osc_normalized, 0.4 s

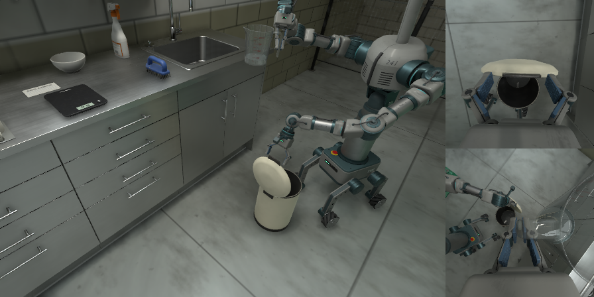R 639 -141 1100, 28 47 -84, 89 -45 5, 9. L 679 55 610, 34 12 -93, 35 -94 1, 96. Base. Camera 1329 808 1441, -33 -70 -63, -92 39 5

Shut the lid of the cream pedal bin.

[0.000, 0.000, 0.000, 0.000, 0.000, 0.000, 1.00, 0.003, -0.001, -0.003, 0.003, -0.009, -0.001, -0.37, 0.000, 0.000, 0.000]
